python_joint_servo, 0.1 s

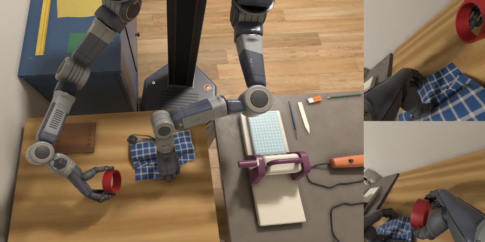R joints 36 65 -49 41 95 -76 9, 639 -205 84, -28 81 -52, 95 14 -29, 69, tips 15 5 124, 21 89 125, 4 88 125, -13 83 122, -28 85 109. L joints 3 77 -89 70 47 -83 85, 559 -33 18, -11 -3 -99, -96 -25 11, 56, tips 15 -13 125, 21 -84 124, 4 -83 125, -12 -78 122, -28 -83 110. Torso joints 450. Base. Camera 714 11 939, -35 1 -94, -8 100 4
right.servo_j([0.627, 1.130, -0.862, 0.717, 1.656, -1.335, 0.160])
right.gripper.move(0.069)
right.move_thumb(0.015, 0.005, 0.124)
right.move_index(0.021, 0.089, 0.125)
right.move_middle(0.004, 0.088, 0.125)
right.move_ring(-0.013, 0.083, 0.122)
right.move_little(-0.028, 0.085, 0.109)
left.servo_j([0.051, 1.344, -1.556, 1.224, 0.821, -1.444, 1.481])
left.gripper.move(0.056)
left.move_thumb(0.015, -0.013, 0.125)
left.move_index(0.021, -0.084, 0.124)
left.move_middle(0.004, -0.083, 0.125)
left.move_ring(-0.012, -0.078, 0.122)
left.move_little(-0.028, -0.083, 0.110)
torso.move(0.450)
base.move(0.000, 0.000, 0.000)

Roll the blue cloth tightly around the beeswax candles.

right.servo_j([0.625, 1.132, -0.862, 0.713, 1.657, -1.335, 0.160])
right.gripper.move(0.053)
right.move_thumb(0.015, 0.023, 0.124)
right.move_index(0.021, 0.078, 0.125)
right.move_middle(0.004, 0.081, 0.124)
left.servo_j([0.053, 1.347, -1.577, 1.237, 0.820, -1.441, 1.501])
left.gripper.move(0.078)
left.move_thumb(0.015, -0.006, 0.124)
left.move_index(0.021, -0.102, 0.121)
left.move_middle(0.005, -0.096, 0.123)
left.move_ring(-0.013, -0.087, 0.122)
left.move_little(-0.027, -0.086, 0.110)
